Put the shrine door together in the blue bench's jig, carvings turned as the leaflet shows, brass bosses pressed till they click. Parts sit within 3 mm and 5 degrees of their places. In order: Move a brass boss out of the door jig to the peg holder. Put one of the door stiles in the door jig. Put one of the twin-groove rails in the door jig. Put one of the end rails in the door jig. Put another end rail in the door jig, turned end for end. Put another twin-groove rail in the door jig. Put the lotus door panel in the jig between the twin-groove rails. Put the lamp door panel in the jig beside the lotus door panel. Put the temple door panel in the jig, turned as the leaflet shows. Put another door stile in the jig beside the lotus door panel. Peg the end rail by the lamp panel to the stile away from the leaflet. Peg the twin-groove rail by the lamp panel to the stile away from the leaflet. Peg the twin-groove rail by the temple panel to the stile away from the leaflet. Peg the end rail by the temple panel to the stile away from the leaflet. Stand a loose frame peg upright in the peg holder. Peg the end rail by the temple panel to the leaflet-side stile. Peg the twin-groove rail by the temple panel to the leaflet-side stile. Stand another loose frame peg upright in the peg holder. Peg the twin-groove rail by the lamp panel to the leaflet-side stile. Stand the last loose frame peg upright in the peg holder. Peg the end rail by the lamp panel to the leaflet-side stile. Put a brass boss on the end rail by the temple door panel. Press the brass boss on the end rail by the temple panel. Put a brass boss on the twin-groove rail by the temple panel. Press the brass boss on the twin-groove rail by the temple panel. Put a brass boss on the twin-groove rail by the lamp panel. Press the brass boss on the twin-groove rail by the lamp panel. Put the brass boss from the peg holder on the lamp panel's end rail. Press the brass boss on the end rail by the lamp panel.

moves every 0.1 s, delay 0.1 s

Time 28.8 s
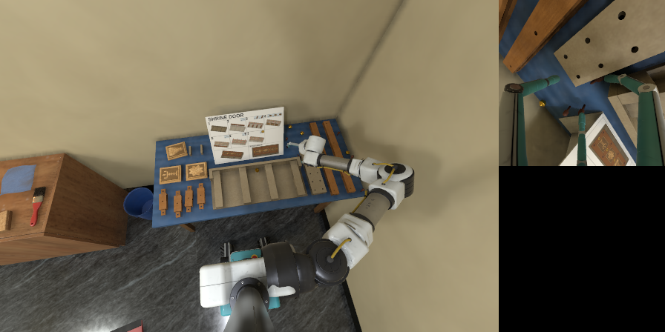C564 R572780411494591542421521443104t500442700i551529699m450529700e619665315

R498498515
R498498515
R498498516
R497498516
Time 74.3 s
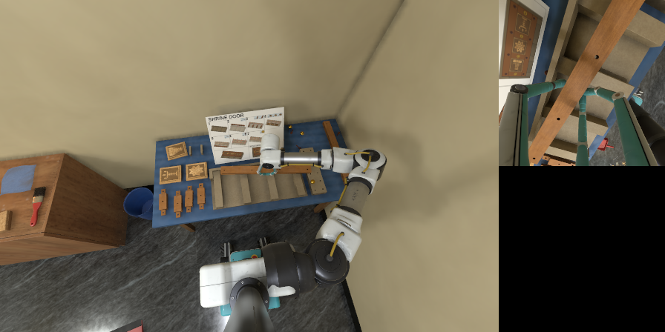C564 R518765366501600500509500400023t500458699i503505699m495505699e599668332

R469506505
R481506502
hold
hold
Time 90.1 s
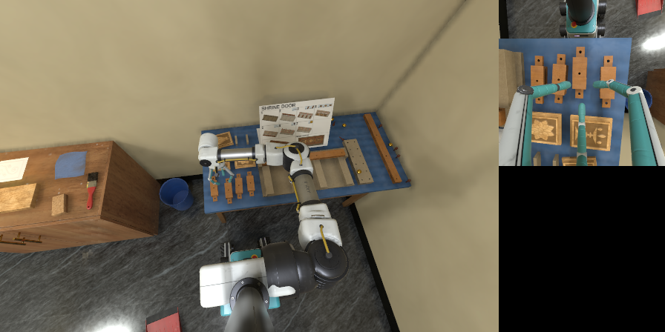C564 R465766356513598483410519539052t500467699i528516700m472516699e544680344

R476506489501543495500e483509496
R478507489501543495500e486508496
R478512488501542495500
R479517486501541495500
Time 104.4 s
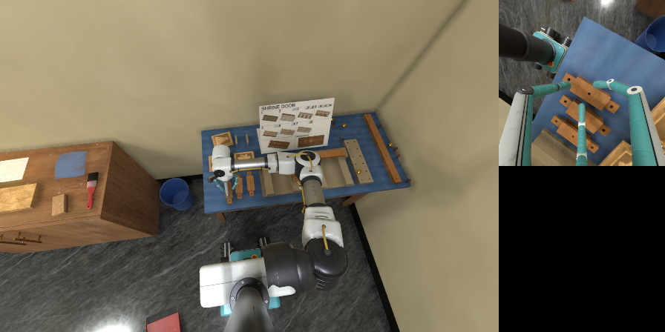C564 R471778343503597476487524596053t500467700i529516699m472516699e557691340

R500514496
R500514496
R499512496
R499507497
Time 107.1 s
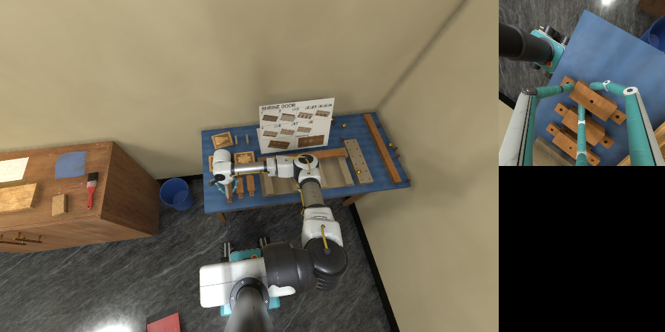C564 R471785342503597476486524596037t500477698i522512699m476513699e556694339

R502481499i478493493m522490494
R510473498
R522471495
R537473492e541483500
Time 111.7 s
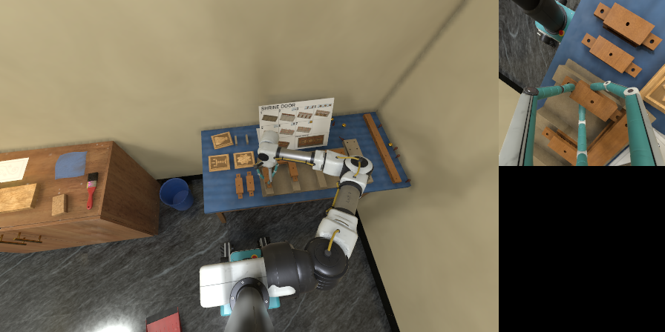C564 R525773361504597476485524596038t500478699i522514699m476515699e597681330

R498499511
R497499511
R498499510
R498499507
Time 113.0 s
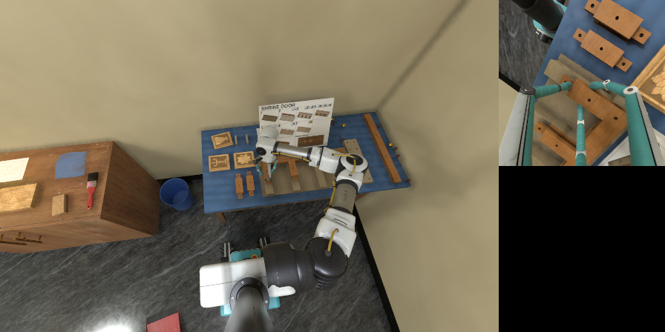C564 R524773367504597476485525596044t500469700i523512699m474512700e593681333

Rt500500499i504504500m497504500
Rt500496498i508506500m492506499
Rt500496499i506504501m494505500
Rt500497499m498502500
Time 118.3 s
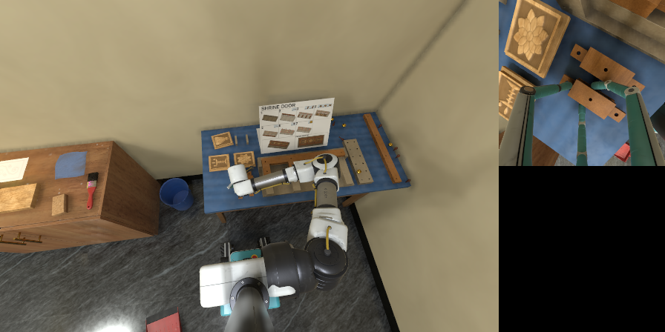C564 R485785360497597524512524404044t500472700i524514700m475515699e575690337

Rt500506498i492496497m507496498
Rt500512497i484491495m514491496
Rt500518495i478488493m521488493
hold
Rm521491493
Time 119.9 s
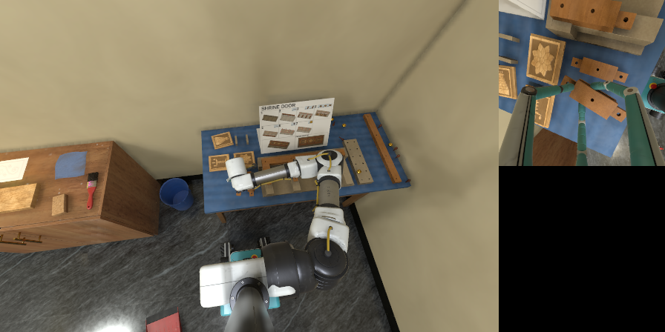C564 R492767361505597524477524406038t500476698i523513699m477513699e578684339

R559489505500538499500
R565496506500538500500e543495482
R567498506500537500500
R567498507500537499500
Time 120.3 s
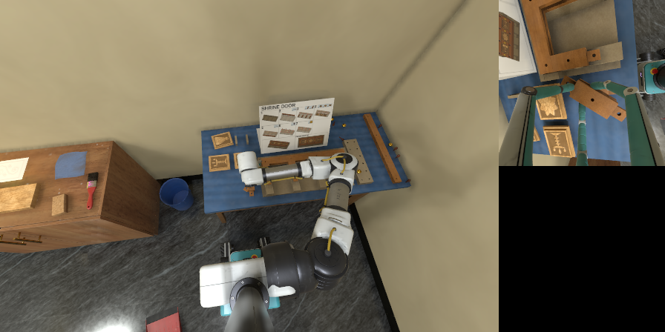C564 R513764363515597519438524425038t500476698i523513699m478514699e592683333

R567498506499537499500i477489492
R568499506499537499500
R568499507500536500500
R569499507500536499500m522493493
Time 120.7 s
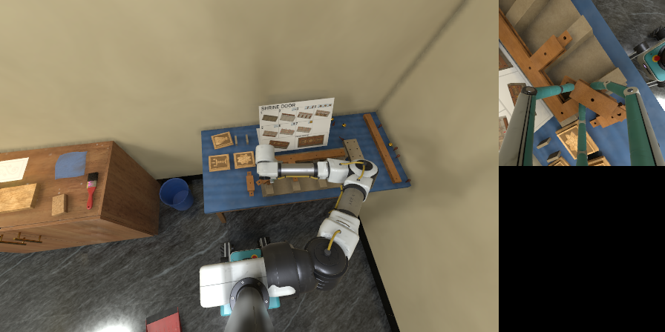C564 R537764365522597510412524458038t500476698i523513699m478514699e606681324

R569499507500536499500
R569498507500536499500e533487472
R569498507500536499500e532484472
R569498507500537500500
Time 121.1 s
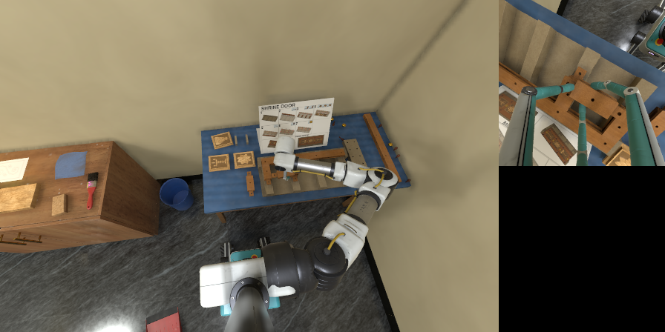C564 R561764367524597500403524499038t500476698i524513699m478514699e617677315

R569499507501537500500i476490492
R569499507501537500500
R569498506500536499500
R569498507500536500500
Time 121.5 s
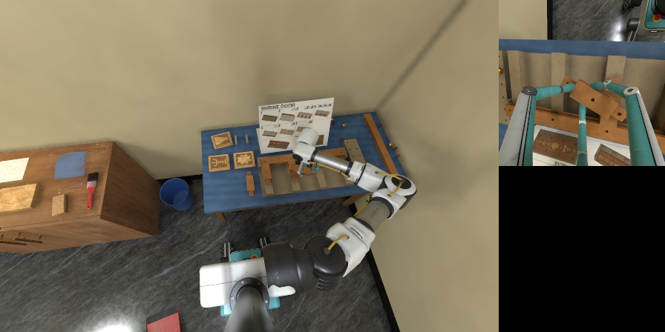C564 R584764370522597490412524540038t500477698i523513699m478514699e624673307

R570498507500536500500
R571498507501536500500
R571498506501536499500t500510497i476490492m522493493e508492490
R570499505501537499500
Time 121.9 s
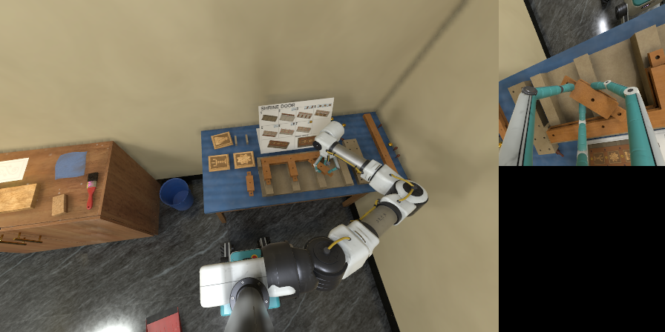C564 R608764372516597482437524573038t500477698i523513699m478514699e628671301

R568499505500537499500
R563502503500536500500
R554506502500533500500
R540512499501525499500
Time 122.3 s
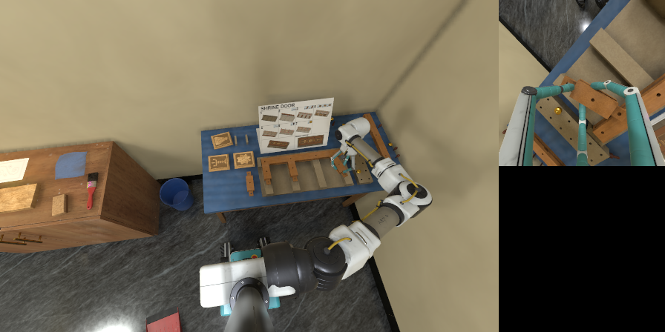C564 R629766373506597476473525593038t500477698i523513699m478514699e628670301

R526515497501516499500
R514511497t500509498i475491492
hold
R501500498
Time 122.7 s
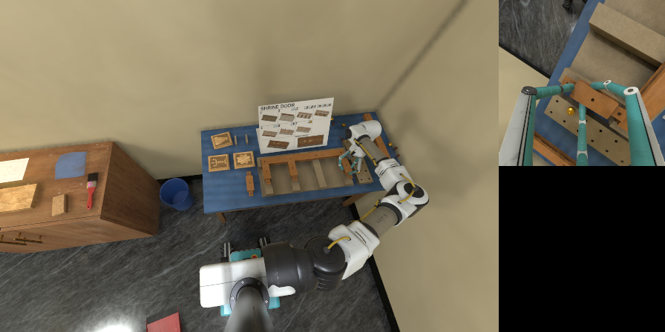C564 R636770373503597476487524596038t500477698i523514699m478514699e627672301

hold
hold
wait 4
Rt501508499m523493493
hold
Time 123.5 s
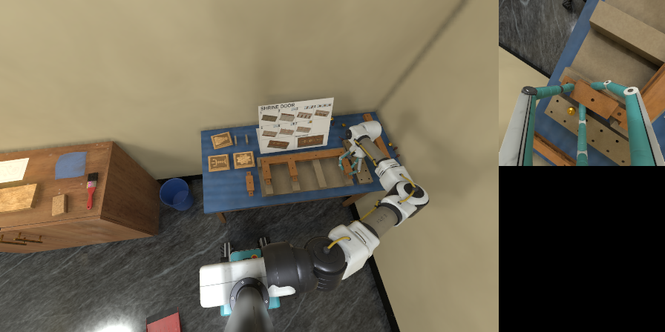C564 R636770373504597476487524596038t500477698i523514699m478514699e628672301

R498497498
hold
hold
hold
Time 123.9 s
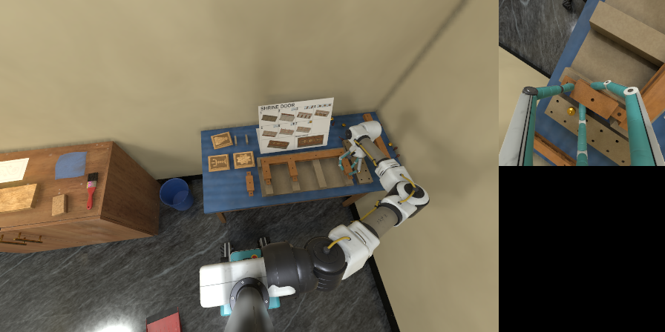C564 R636770373504597476487524596038t500476699i523513699m478514699e628672301

hold
R499501498500502501500t501508498i474492492m523494493
R500505498500504501500
R500507498
R499506498
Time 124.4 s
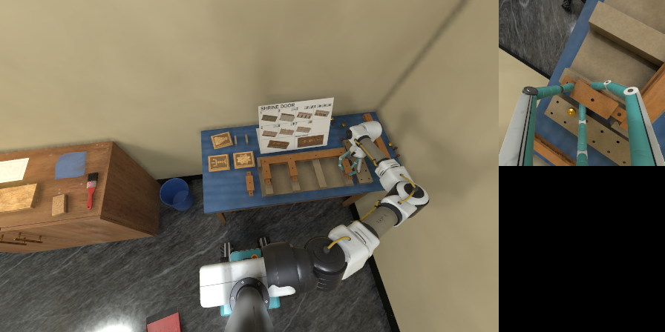C564 R636771373502597476489524596038t500476699i523514699m478514699e627673301

R498503498
hold
R498499501
R498499503
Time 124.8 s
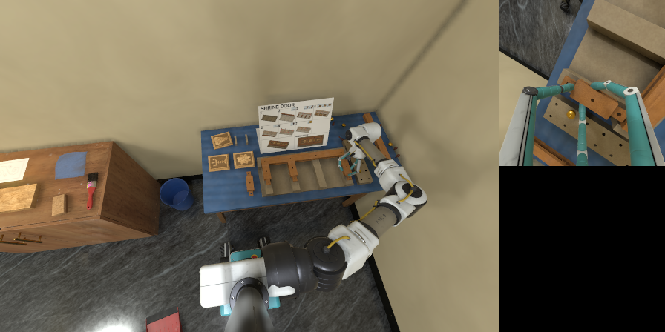C564 R636773373502597476490524597038t500476699i523514699m478514699e627673302

R498498505
R498498504
hold
hold
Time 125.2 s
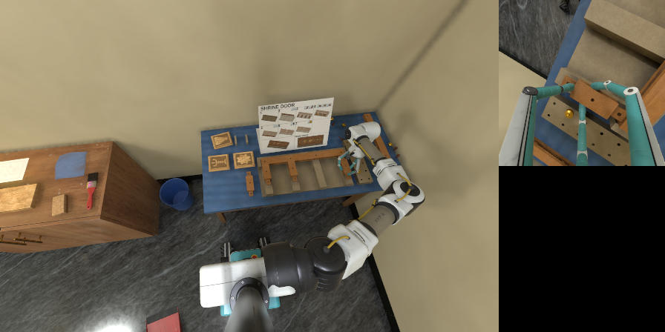C564 R636773374502597476490524596038t500476699i523514699m478514699e626674303

hold
Rt501507498i474493491
R499498499
hold
hold
R499498500
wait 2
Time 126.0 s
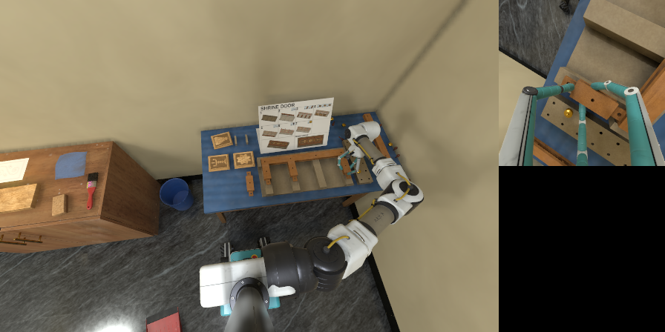C564 R636773375502597476490524596038t500477699i523514699m477514699e626674304

R499498500
R499498502
R498498506
R496498511
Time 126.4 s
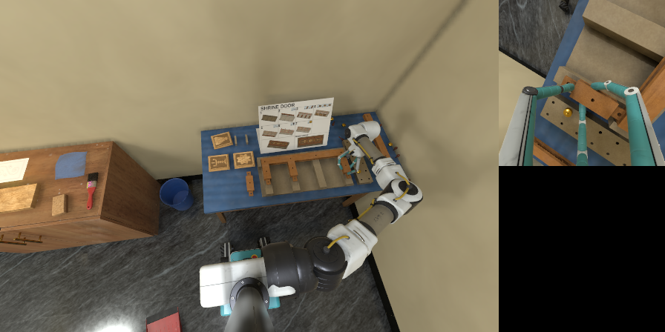C564 R636773376502597476490524596039t500477699i523514699m478514699e625674305

R496498513
R497498514
R498498513
R498498508
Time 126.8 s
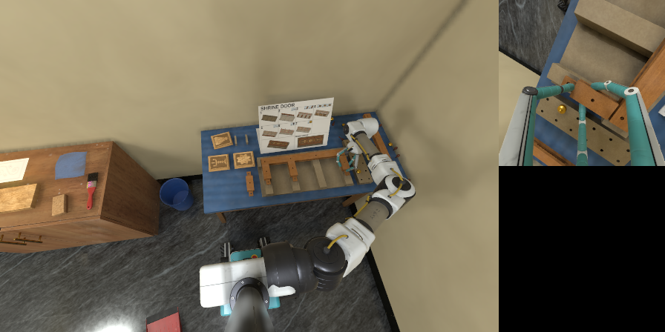C564 R635773381502597476490524596039t500476699i523514699m478514699e621676310

R498498504
hold
hold
Rt501508498i473495492
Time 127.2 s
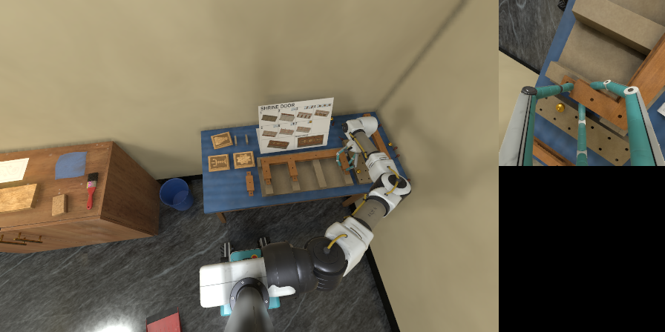C564 R635773382502597475490525596039t500475699i523512699m478513699e620676311

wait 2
R498497503t500504499i486498497m512497497
R498497504t500501500i500501500m500501500
R497497505t500499500i501501500m499501500
R497497504t500501500
Rt500502499i500501500m500501500
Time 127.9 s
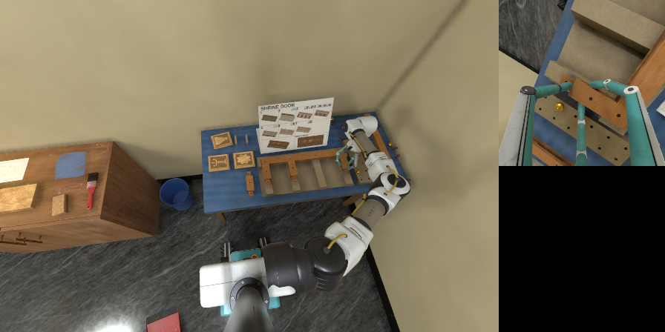C564 R635773383502597476490525596044t500470700i526512699m476513699e619676312

R498497501t500502499i500501500m499502500
Rt500496499i506505500m493505500
Rt500495499i507507500m492505500
Ri505505500m495503500
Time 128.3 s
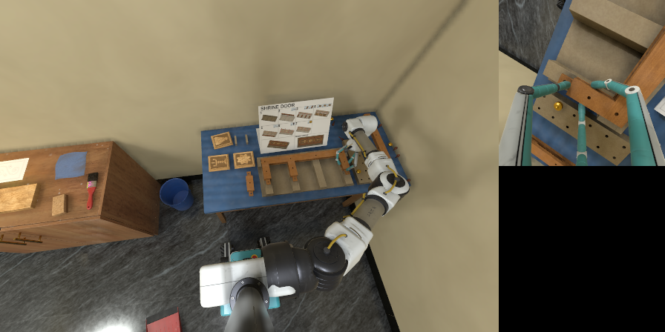C564 R635773383502597476490524596050t500466699i527514699m474515699e619676312

R499496498t500498500i501501500m499501501
R499489497t500500501e500495501
R498480496t500502500i498499500m502499500e504490498
R494470495t500504500i497498500m503498500
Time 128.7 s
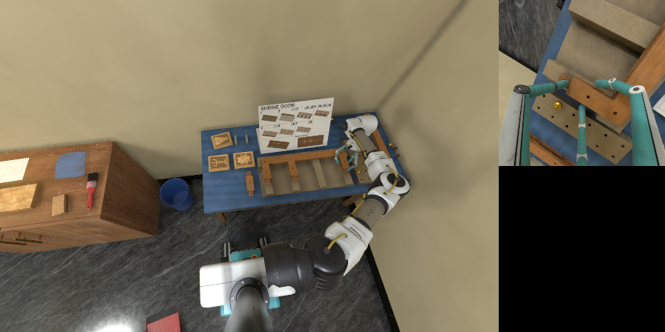C564 R635772383502597476490524597060t500463699i532518699m469518700e620675311

R486466494t500504499i494497499m506496499
R468472492t500501500i499499500m501499500
R450482490t500504500i495497499m505497499
R437491488t500500501i501501501m498501501
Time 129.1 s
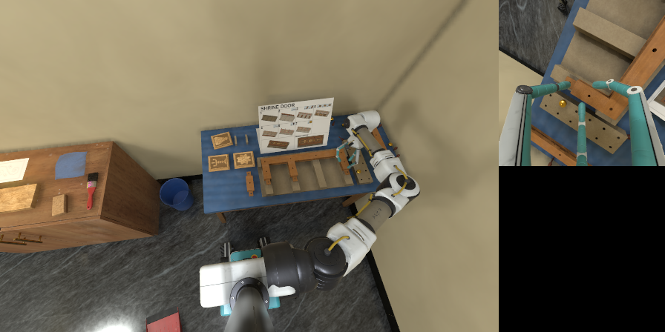C564 R629762382502597477490524597051t500467699i528516699m473516699e624671307

R432495487
R431497487e499501501
R431499487e496503505
R431499487e493503510
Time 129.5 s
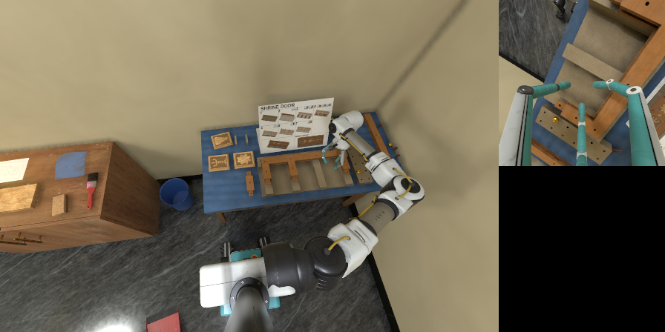C564 R606761377503597476490524597052t500467700i528516700m472516700e625671306

R431499487
R432499487
R432499487
R431499488
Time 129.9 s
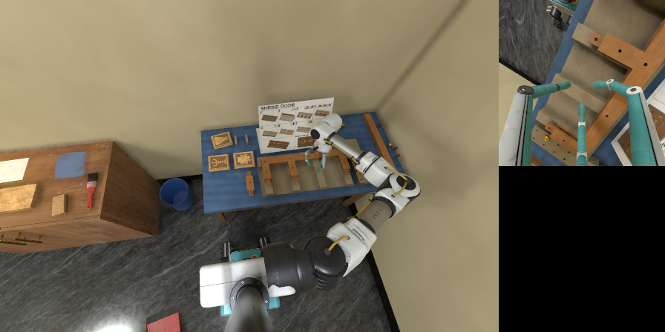C564 R583761373503597476490524597053t500467700i528516700m472516700e621673310

R431499488
R432499487e479507522
R432499487e477508522
R432498487
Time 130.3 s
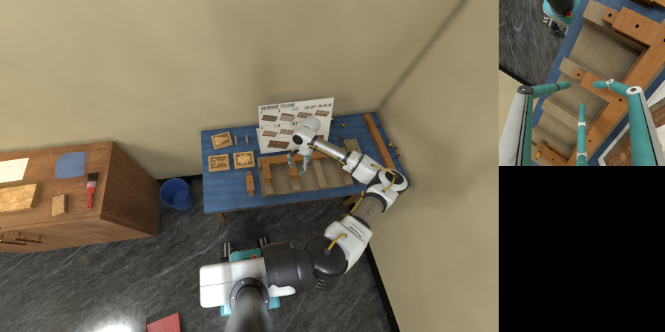C564 R560761369503597476490524597053t500467700i528516700m472516700e615676317

R432498487500500500500
R432499487
R431499488
R431499488
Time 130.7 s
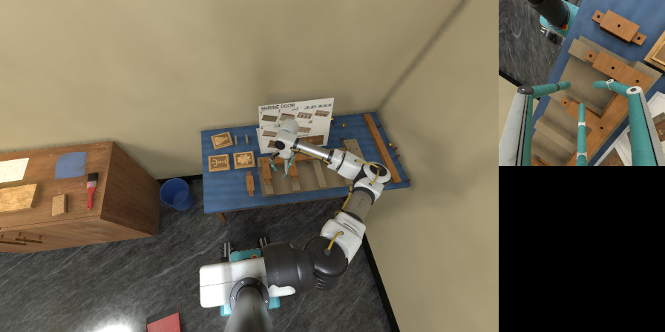C564 R537761365503597476490524597053t500467700i528516700m472516700e604680325

R432500487e461509524
R433504486
R436511485
R445524483
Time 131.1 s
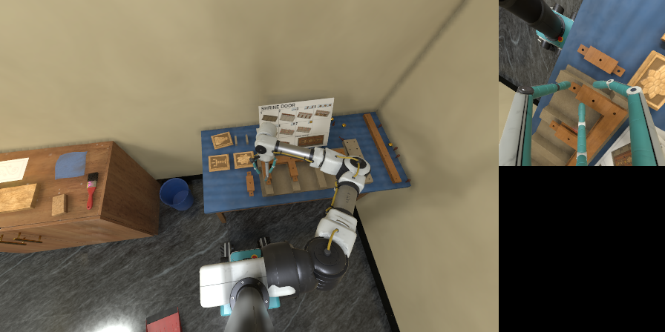C564 R515762361503597476490524596053t500467700i528516700m472516700e590684333

R457536482
R474539484
R487533488
R496520493
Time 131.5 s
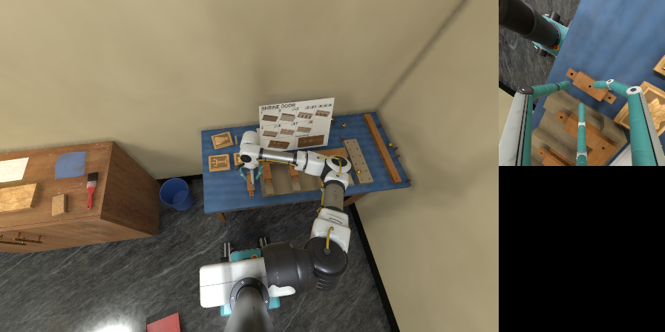C564 R502773355503597476490525596053t500467700i528516700m472516700e582692334

hold
hold
hold
hold
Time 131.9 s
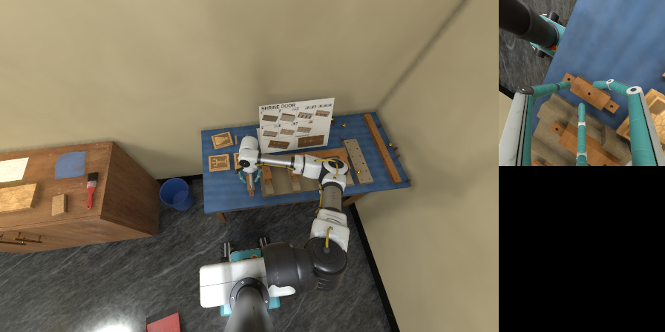C564 R501777354503597476490524597053t500467700i528516700m472516700e582693333

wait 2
R499504498
R500509497
R500514496
R500514496
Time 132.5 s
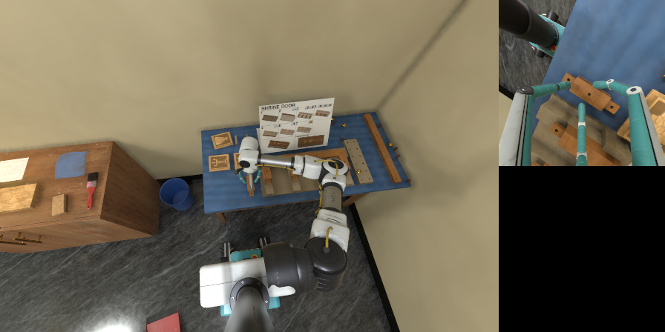C564 R501779354503597476490524596053t500467700i528516700m472516700e582694333

R499513495
R499512496
hold
R500503498
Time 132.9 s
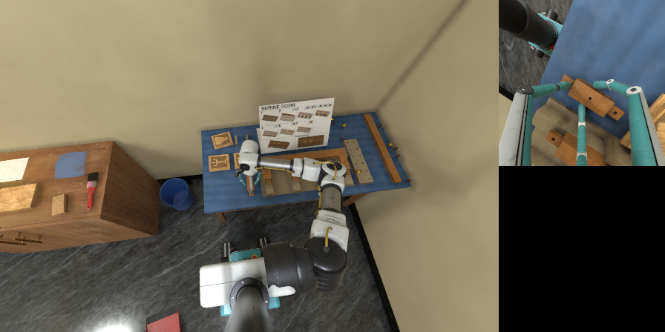C564 R501784353503597476490524596053t500467700i528516700m472516700e581696332

hold
Rt500503500i497498500m503498500
Rt500505500i495497500m505497500
Rt500505500m505497500
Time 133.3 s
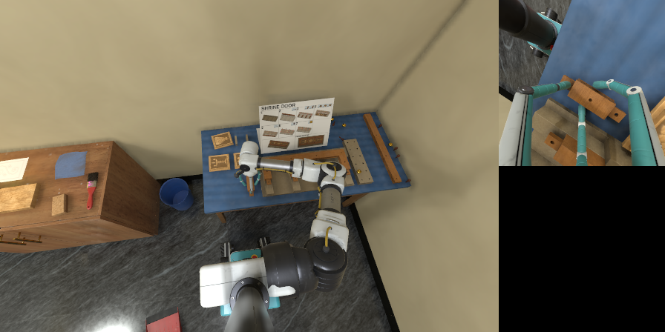C564 R501785353502597476490524597049t500469700i527515700m473515700e581697332

Rt500505500i495497500m505497500
Rt500501500i495497500m501500500
Rt500504499i495497499m506497498
Rt500510497i488493496m514492496
Rt500513496i485492494m517491494
Ri485492495m516491495
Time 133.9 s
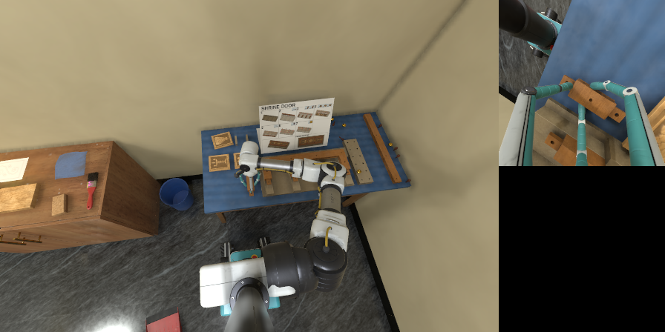C564 R502785353503597476490524597039t500474699i522512700m477513700e581697332

R499499499i484492495m517491495
Rt500513497i482491494m518489494
Rt500514496i480490493m520488493
Rt500515496i479489493m522488493
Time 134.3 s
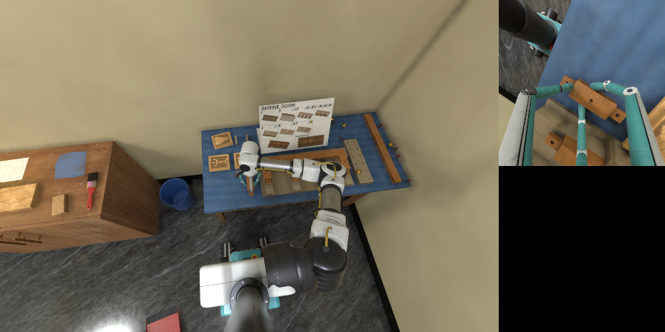C564 R502785353503597476490524596038t500475699i522512699m477512699e581697332

hold
hold
R499489499
R499478499e504488504
R499465500e506482506
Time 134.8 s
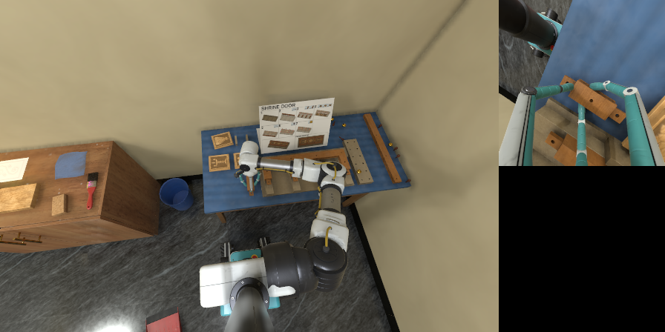C564 R502782353503597476490524597038t500475698i522513699m477512699e582695332

R502457500500499500500
R514455501
R529459503
R546471506
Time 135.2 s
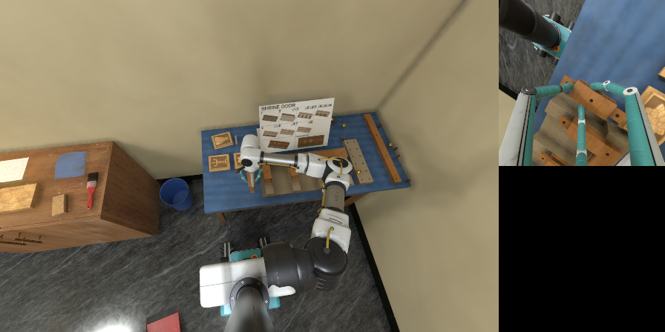C564 R506768354503597476489524597038t500475698i522513699m477512699e587688333

R557483508
R564492509
R565496509
R565498509e540485475
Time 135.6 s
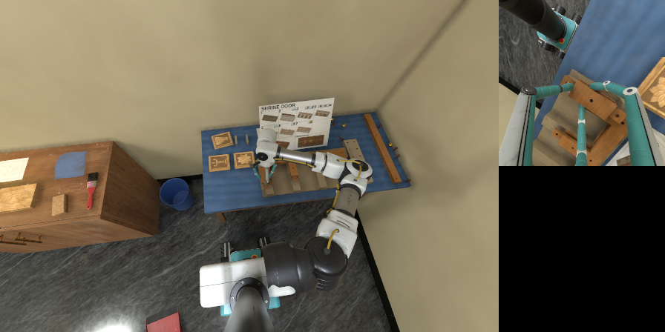C564 R526764357502597476489524596038t500475698i522513699m477512699e602683326

R565499509500499499500e537484475
R566499509i479490493m522490493
R565499509
R565499509
